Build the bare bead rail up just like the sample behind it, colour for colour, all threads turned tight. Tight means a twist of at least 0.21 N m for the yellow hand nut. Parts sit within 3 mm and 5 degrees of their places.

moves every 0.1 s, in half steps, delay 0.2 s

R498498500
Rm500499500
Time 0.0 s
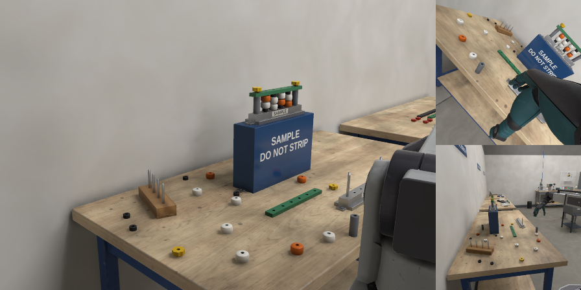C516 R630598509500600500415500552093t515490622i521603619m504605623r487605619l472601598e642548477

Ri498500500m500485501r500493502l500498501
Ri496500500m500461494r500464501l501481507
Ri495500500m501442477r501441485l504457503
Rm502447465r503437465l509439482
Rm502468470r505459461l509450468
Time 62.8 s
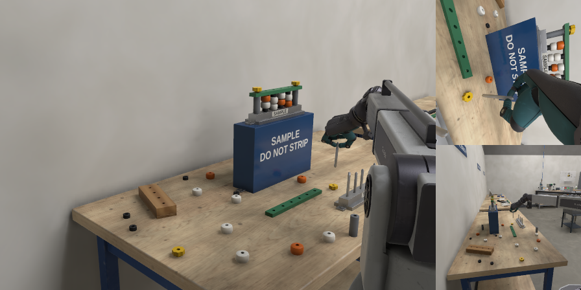C516 R603594578523582553409499540000t519538603i520557603m507532572r492529566l483531559e609551519

R586512459500502500500
R572514459
R547516470
R525514483
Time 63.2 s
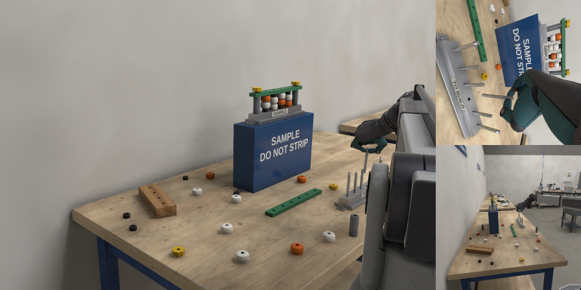C516 R623597570523582553409499541000t519538603i520557603m507532572r492529566l483531559e627553512

R509508492
hold
hold
hold
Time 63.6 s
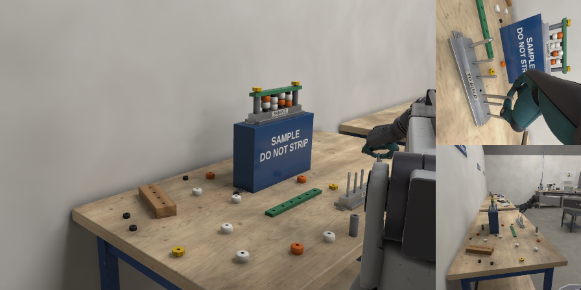C516 R629599567523582553409499541000t519538603i520557603m507532572r492529566l483531559e633555508

hold
hold
R494498499
hold
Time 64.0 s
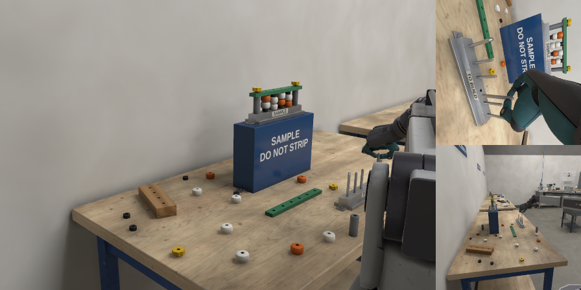C516 R629599567523582552409500541000t519538603i520557603m507532572r492529566l483531559e633555508

hold
hold
R488506511
R478514523502500498500
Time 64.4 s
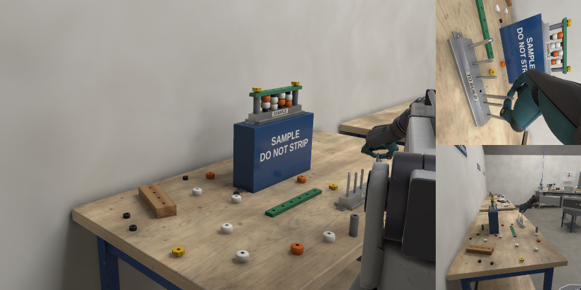C516 R628599567523582552409500541000t519538603i520557603m507532572r492529566l483531559e633555508

R476518523
R479518518
R488518511
R494516503
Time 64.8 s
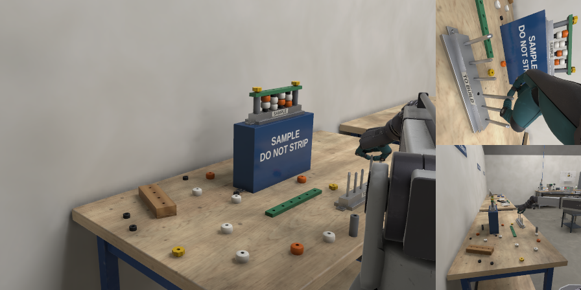C516 R625602570524581553409500541000t519538603i520557603m507532572r492529566l483531559e630558512

R498514498
R498512498
R498512498
R496510499
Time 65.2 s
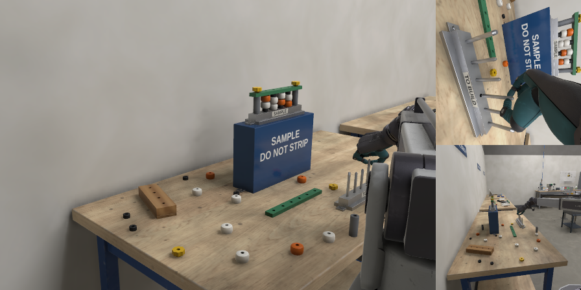C516 R624607572524581553409500541000t519538603i520557603m507532572r492529566l483531559e629561513

hold
R498500500
hold
hold
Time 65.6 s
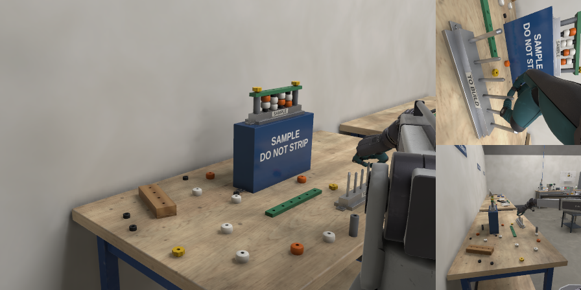C516 R624608572524581553409500541000t519538603i520557603m507532572r492529566l483531559e629563513

R496504499
R496510499t500503499
R498512500t500501500i500499500r500500499l501500500
R498510500t500499500i500501500r500500501l501500500
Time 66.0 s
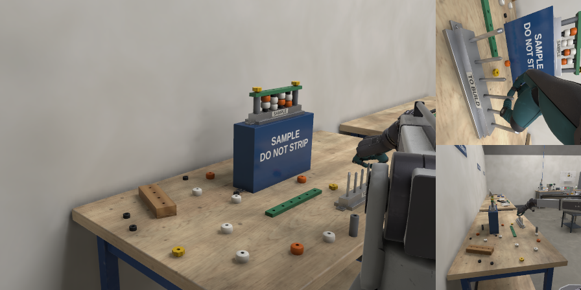C516 R624609572524581553409500541000t519538603i520557603m507532572r492529566l483531559e629564513

R498506498r499500500l500500501
R498502498t500499500i500501500r499500500l500500501
Rt500498500i500501500r500500499l499500500
Rt500496500i499503500l501500500
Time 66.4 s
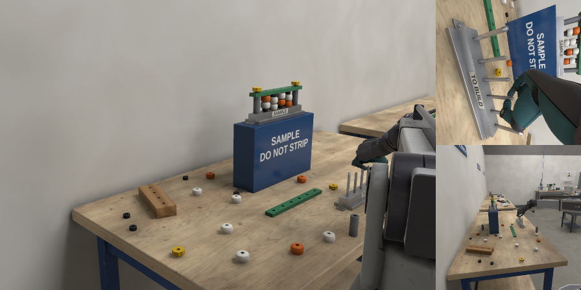C516 R624612572524581553409500541000t519537604i520558604m507532572r492529567l483531559e629566513

Rt500494501i499506501m500501505r500500503l501500503
Rt500496501m500502509r500502505l500500504
Rt499498500m500502509r500501506l500501509
Rm500502506r500502505l500501505
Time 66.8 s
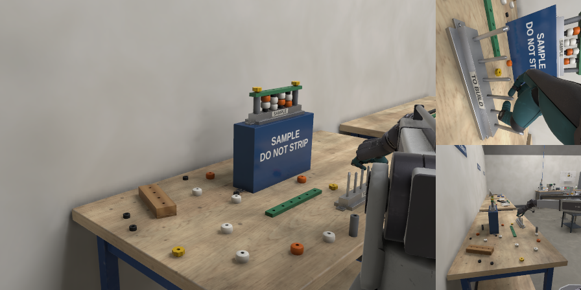C516 R624612572524581553409500541000t519532604i519562604m507533574r492529568l483531560e629566513

Rm500502504l500502504
R498490500m500501503r499501503l500501502
R498478500m500501503l500501502
R496464499m499501504r500500502l500500502
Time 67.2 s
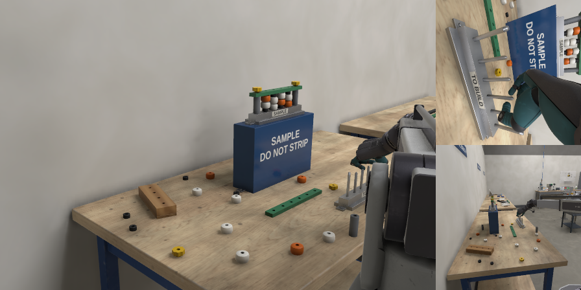C516 R624611572524581553409500541004t518531604i519564605m507535583r492531574l482532566e629566513

R496456499
R498462498r500500501l500500502
R498474500r500500501l500500503
R498486500l500500502
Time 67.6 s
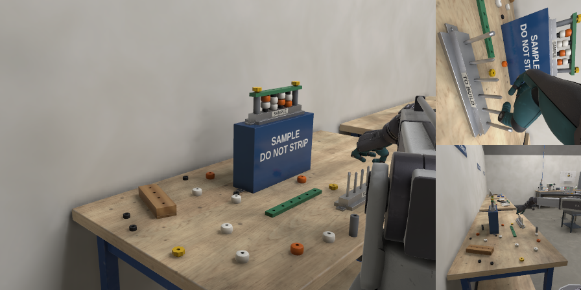C516 R624605572524581553409500541004t518531604i519564605m506536586r491532577l482532568e629560513

hold
hold
hold
Rt500499501i499501502
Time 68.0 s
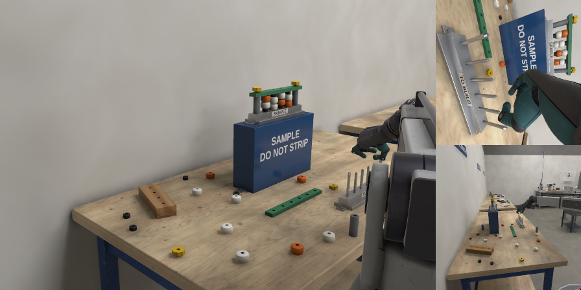C516 R624602572524581553409500541004t518531604i519565605m506536587r491532578l482532570e629557513

Rt500493507i498510510m500504508r500501503l500501502
Rt501481515i498524515m498525528r498507523l499504513
Rt498467517i501533512m498544534r495535542l494523531
Rt499470512i503526506m498557527r496561539l491549532
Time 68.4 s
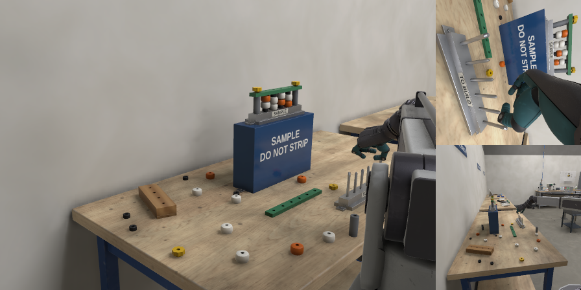C516 R624602572524581553409500541011t518528608i517570611m506538591r491532580l481533571e629557513

Rt498477504i505514501m500543512r498564520l490560517
Rt499488500i503507499m500528502r500540503l495545502
Ri502504499m500514499r501520496l499524495
Rt499497500r500508498l501511495
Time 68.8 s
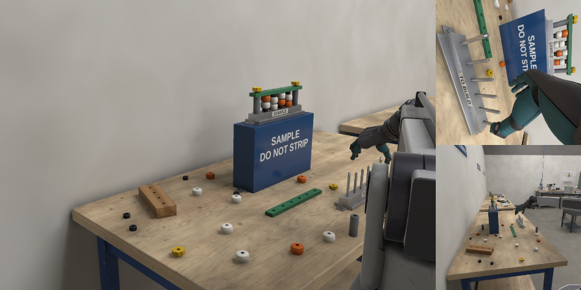C516 R624602572524581553409500541088t516494623i520600620m504595624r487593623l472584605e629557513

R495492497t499503499i500496501m500496499r500501499l501500500
R495482493498502500500t499508500i500492503m500491500r500494499l500495502
R485474476493502504500t500511500i500490503m500488500r500490500l500491504
R470474451485504507500t500511500i500492502m500489500r500490499l500492503
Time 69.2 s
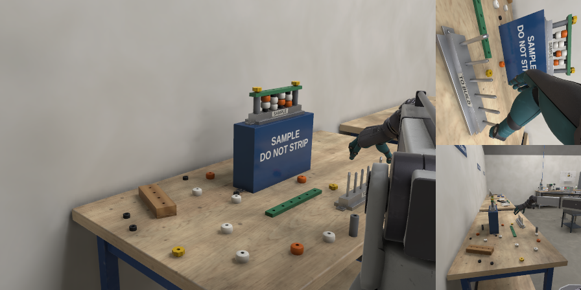C516 R624601571524581553409500541093t515491622i521602619m504603623r488604620l472599600e629557513

R457478427481506508500t500511500i500492502m500489500r500490500
R450486414482506510500t500511500i500491501m500489500r500489500l500495502
R450494410480506510500t500510500i500490501m500489500r500489500l500496502
R451496408480506510500t500507500i500489500m500488500r500489500l500495502
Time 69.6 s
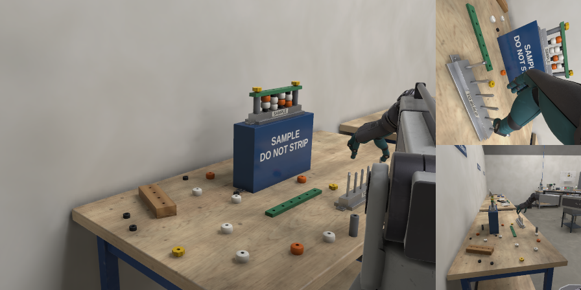C516 R617596559522588543411500545069t515505622i521590623m504587623r488590619l472589604e624551506

R451500406480506510500t500506500i500489500m500495500r500489500l501494502
R453508407480506512500t500505500i500491500m500495500r500495500l501492502
R455514407480506512500t500506500i500497500m500497500r500495500l500495501
R459520406480506512500i500498500m500499500l500495501
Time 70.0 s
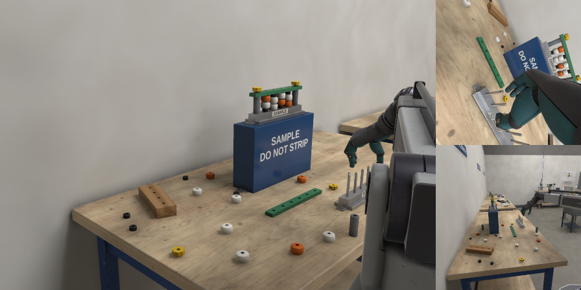C516 R608596540517594530413500548049t515514622i521578623m504576623r488578620l472584606e616548491

R459524406480506512500t500501499i500496499m500498499l500496501
R459524406480506512500t500497500i500499500m500499500l500499500
R460524412480506512500t499500500l500498500
R464528419482506512500m500501500
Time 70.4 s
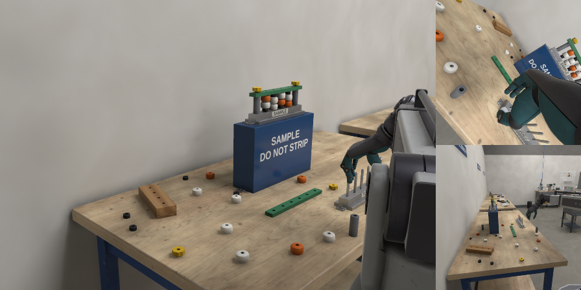C516 R599600519510598516415500553040t515519622i521573623m504574623r488574620l472577607e611550476

R474528440483504509500t500507499i500497500m500499500l500499500
R485526466489502506500t500502500i500499500m501500500
R491520485495502505500t500502500i500499500m500499500
Ri500502500l500499500
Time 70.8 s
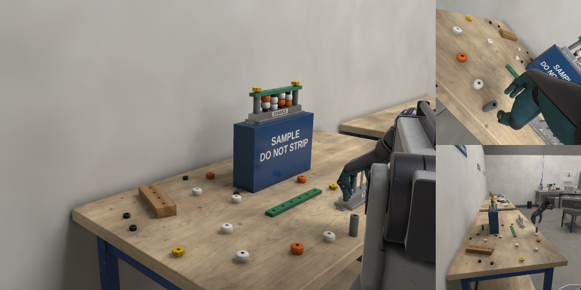C516 R591607501501600502417500556037t515521622i521572623m504573623r488574620l472575607e606555464

R498500500498500500500t500501500
Ri500501500
Rl501499500
hold
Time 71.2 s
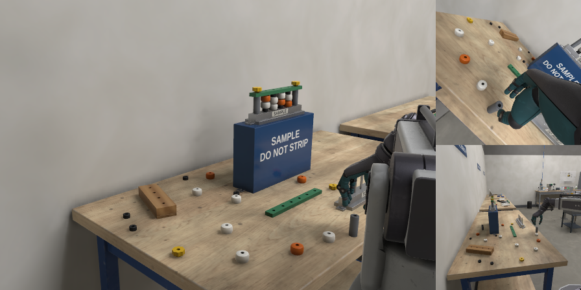C516 R590608499500600500418500557037t515522622i521573623m504573623r488574620l472574607e607557463

R498500500
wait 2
R498508500
R498518500
R498528500
R498534500
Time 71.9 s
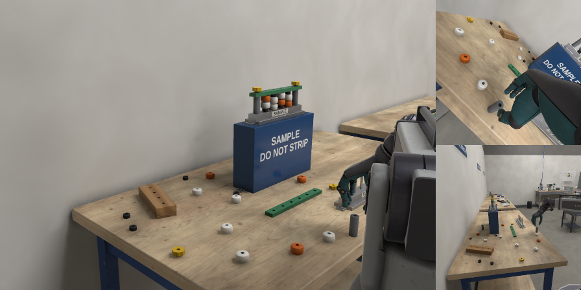C516 R590610499500600500418500557036t515522622i521573623m504573623r488574620l473574607e607557463

R498530500
R496526501t500502500i500497500m500499500r500498500l499496500
R498520500t500505500i500494500m500495500r500494500l499493500
R498514500t500508500i500491500m500492500r500491500l500493500
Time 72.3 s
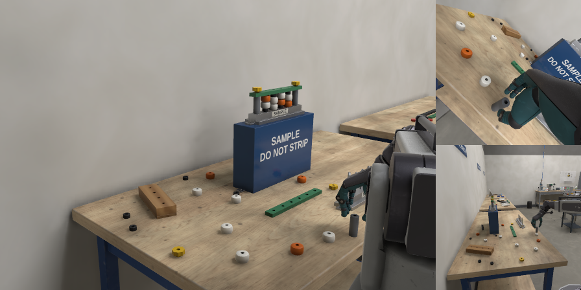C516 R590617499500600500418500557036t515522622i521573623m504573623r488574620l473573607e607563463

R498508500t500511500i500494500m500490500r500494500l500494500
Rt500504500i500494499m500495500r500494500l500496500
Rt500504500i500496499m500496500r500496500
Rt500501499m500500499r500494500l500497500
